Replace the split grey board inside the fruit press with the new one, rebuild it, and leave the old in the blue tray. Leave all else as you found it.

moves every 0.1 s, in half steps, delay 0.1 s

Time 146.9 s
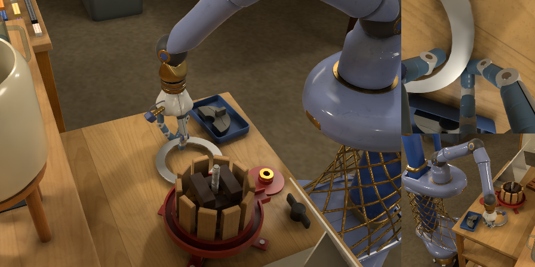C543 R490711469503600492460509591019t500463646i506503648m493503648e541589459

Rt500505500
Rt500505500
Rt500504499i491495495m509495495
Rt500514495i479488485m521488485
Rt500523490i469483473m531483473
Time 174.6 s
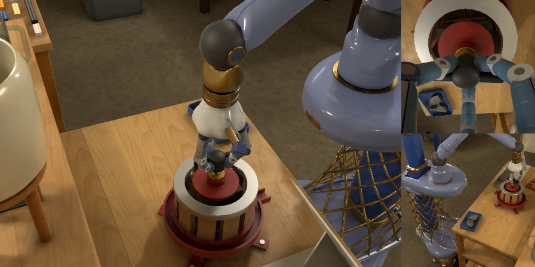C543 R513661400500600500403500526024t500478646i515508646m482511646e577569441

R501500502498600501500m524482484
R501500502500602500500
R501500502500602500500
R501496502501602502500
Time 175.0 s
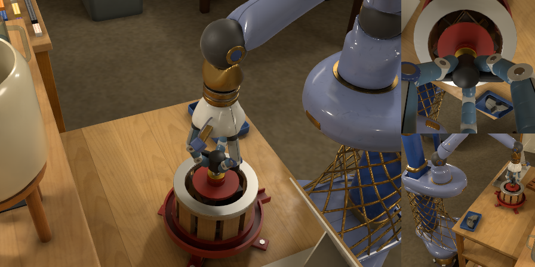C543 R513661401500600500448500586024t500478645i516508646m483511646e580571437

R501494502501596502500
R500494500498558501500m523481484
R500494500498520501500
hold
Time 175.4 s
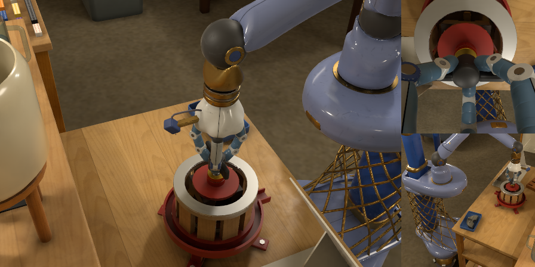C543 R513661401500600500510500599024t500478646i516508646m483511646e582573434

hold
Rt500502498i494496496m506493496
Rt500484502i507504500m491505501
Rt500482503i508505501m490506502
Rt500480503i508505501m490507502
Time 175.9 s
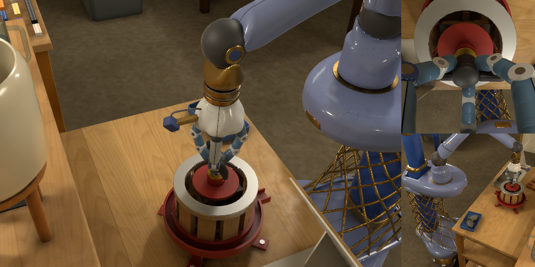C543 R513661401499600500512500599029t500475646i517508646m481512646e583572434

Rt500484500i510506501m489506501
Rt500486498i510507501m490505500
Rt500489498i510507501m490505500
Rt500493499i510507501m490505500
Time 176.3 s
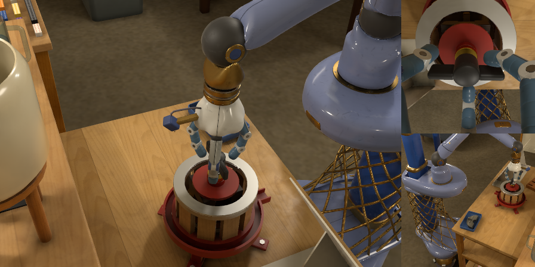C543 R513660401499600500511500599063t500451648i528515647m468519648e583572434

Ri510506500m490505499
R500500500i510506499m490505499
Ri509506499m492504499
Ri509505499
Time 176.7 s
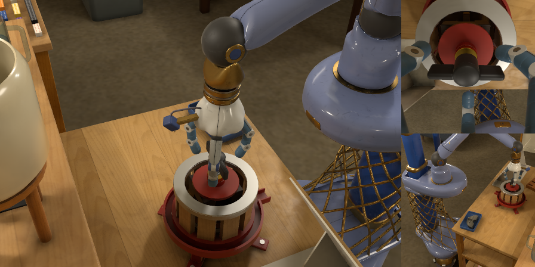C543 R513660401499600500511500599086t500444647i540523648m456525647e583572434

R497500503t500501500i505503499m499501499
R485498525
R474496545e489496509
R472496548
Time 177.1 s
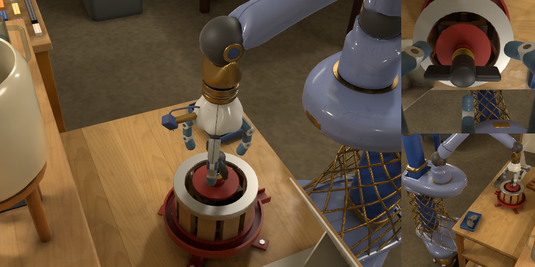C543 R512660403499600500511500599094t500445647i547527647m453527646e582572435

R475498542
R484500542
R496500544
R509500544
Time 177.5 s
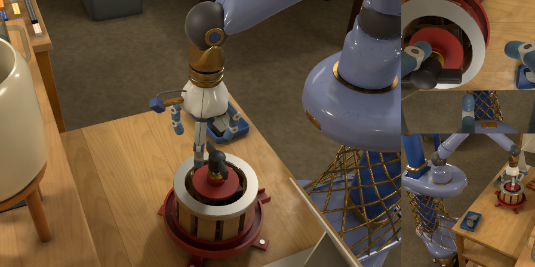C543 R506660413499600499511501599094t500445647i548527647m453527646e579571438

R521498541
R533498533
R543500522
R553500504
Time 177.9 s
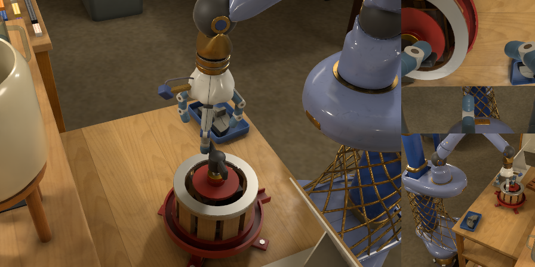C543 R510660422499600499511501599094t500444647i548527647m453527646e583565442

R560500486
R550500461502498499500
R532502441
R501502431
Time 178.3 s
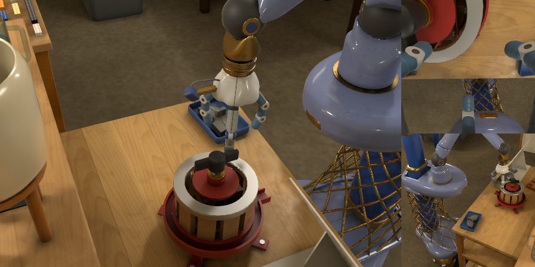C543 R522660419499600500511501599093t500446647i548527647m453527646e590562444

R473502436
R448502458t500498500
R434502486
R435502517t500498500
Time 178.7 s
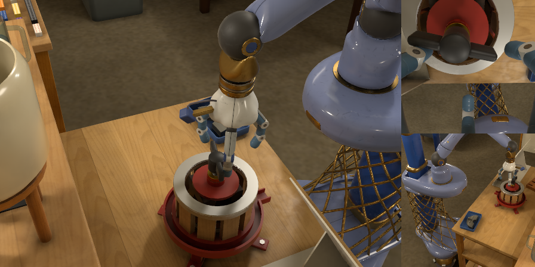C543 R518661406500600501511499599093t500446647i548527647m453527646e586568437

R446500545t500498500
R475500565
R504500571t500501500
R536500558
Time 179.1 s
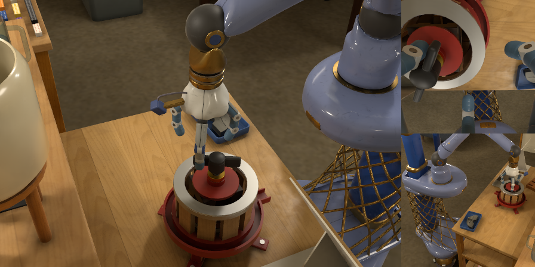C543 R507661412500600500511500599095t500443647i548527647m453527646e579570438

R558500539t500504500e546466523
R569500506
R565500474t500503500
R545500449t500502500
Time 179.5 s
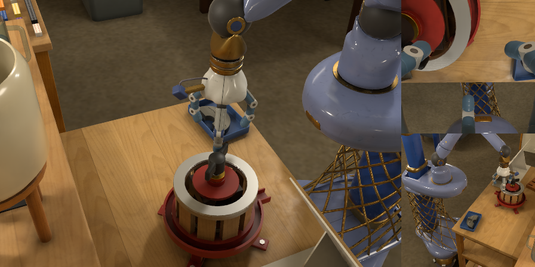C543 R517661422499600499511501599094t500445647i548527647m453527646e587563444

R517502433
R485502434t500499500
R457502445t500498500
R439502473t500497500
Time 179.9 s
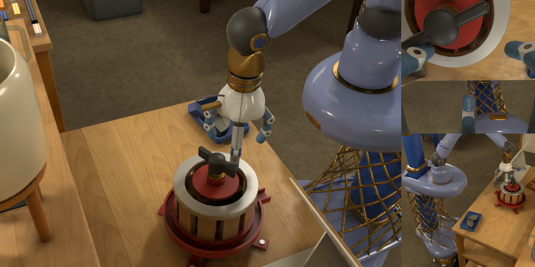C543 R523661411499600500511500599092t500448646i548527647m453527646e590566439

R431502503t500497500
R441500534t500497500
R461500558
R492500568
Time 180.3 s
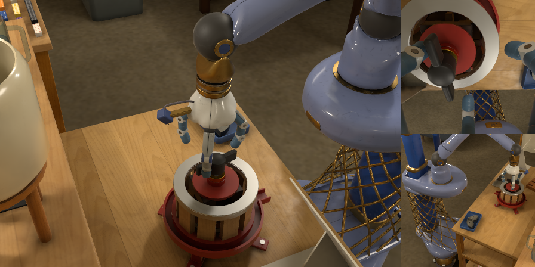C543 R509662409500600500511500599095t500444646i548527647m453527646e580572436

R521500565
R549500548
R566500520t500503500
R567500487t500504500
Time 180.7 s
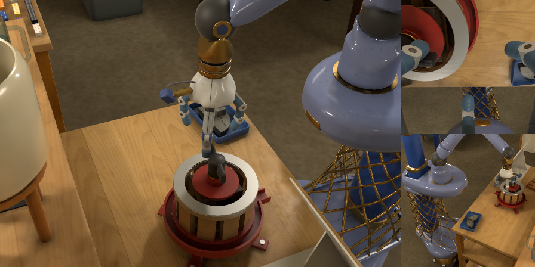C543 R512662422499600499511501599096t500442646i548527647m453528646e583565443

R557502461
R530502440
R501502431t500500501
R470502439t500499501
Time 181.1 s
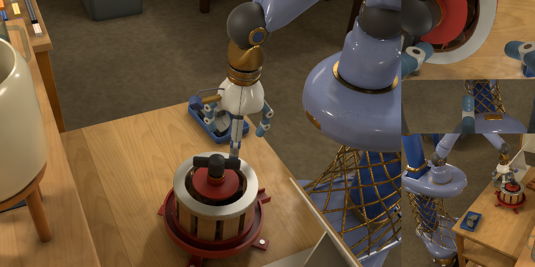C543 R523662415499600500511500599092t500447646i548527647m453528646e590563442

R446502459t500498500
R433502489t500497500
R432502520t500497500
R452500549e470506507
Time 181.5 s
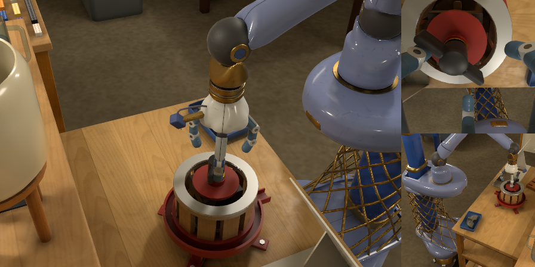C543 R513663406500600501511499599093t500446647i548527647m453528646e583571436

R475500565
R509500567
R537500560t500502499
R560498534
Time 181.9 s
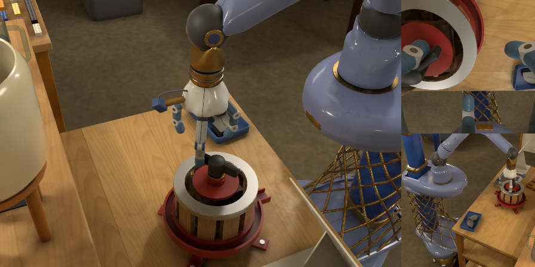C543 R508663418499600500511500599096t500442647i548527647m453528646e580569439

R570500503t500503499
R562500472t500502500
R544500447
R516502433
